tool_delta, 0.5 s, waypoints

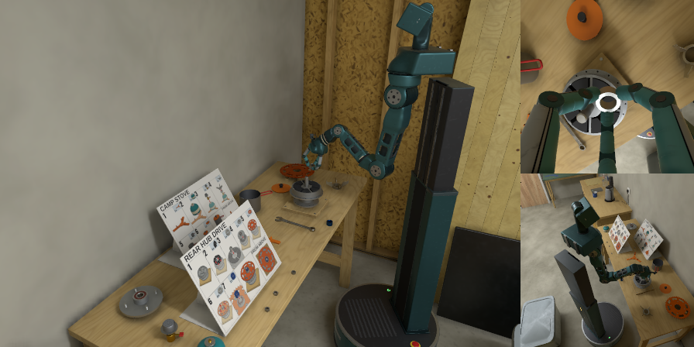R 249 791 1791, -23 95 21, 95 26 -16, 24, tips 0 -19 151, 19 11 151, -18 10 151. Base. Camera 996, -1 42 91, 100 2 0

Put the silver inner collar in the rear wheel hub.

R440479491475480479485t500528483i463479470m539480469 B500500500
